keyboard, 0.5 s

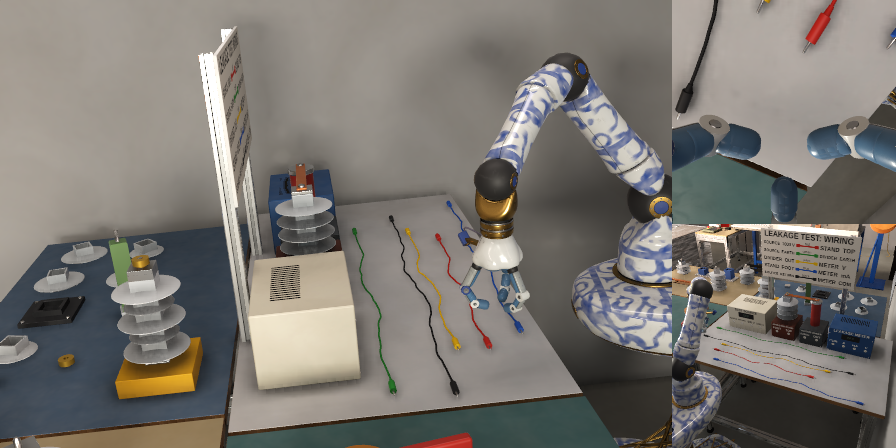R 247 661 1285, 0 100 0, 100 0 5, 34, tips 0 -25 132, 21 13 133, -21 12 133. Base. Camera 787, -3 34 94, 100 9 0

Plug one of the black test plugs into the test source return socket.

> a53 f35 s47 e1
